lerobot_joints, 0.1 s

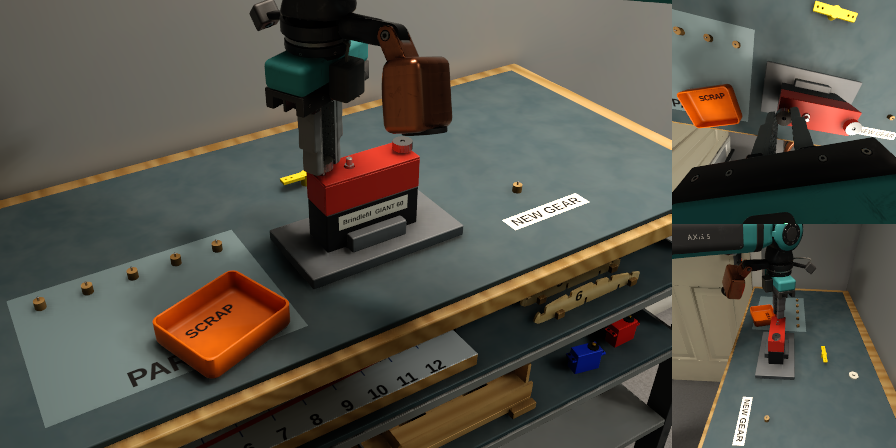R joints -39 13 80 0 87 -168, 633 462 136, 0 0 -100, 46 -89 0, 20. Camera 6 755 520, 74 -36 -56, -45 -89 -2
{"j1.pos": -38.9, "j2.pos": 13.4, "j3.pos": 79.7, "j4.pos": 0.0, "j5.pos": 86.7, "j6.pos": -168.4, "grip.pos": 18}

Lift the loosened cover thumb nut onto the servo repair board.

{"j1.pos": -39.8, "j2.pos": 12.5, "j3.pos": 79.0, "j4.pos": 0.0, "j5.pos": 88.4, "j6.pos": -162.3, "grip.pos": 14}
